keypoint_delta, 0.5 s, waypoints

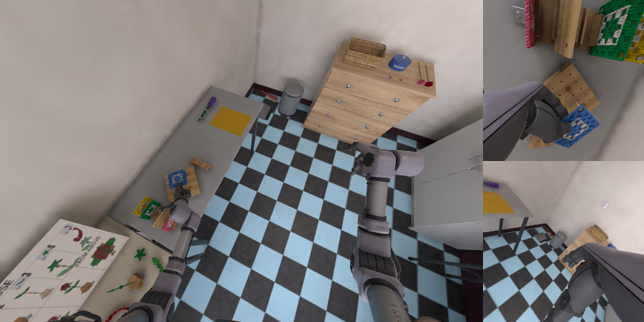R 476 629 313, 0 100 0, 13 0 99, 96, tips 15 -12 123, 26 105 124, 5 106 125, -16 106 122, -40 102 103. L -345 848 269, -34 12 93, 0 -99 13, 0, tips 15 -40 124, 21 -54 125, 5 -54 125, -12 -42 56, -28 -40 50. Base. Camera 1748, 0 90 44, 100 0 0

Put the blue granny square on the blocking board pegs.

R500500500 L501514499498499500498499500t504474488i499515493m500512493r500500500l500501500 B500500500
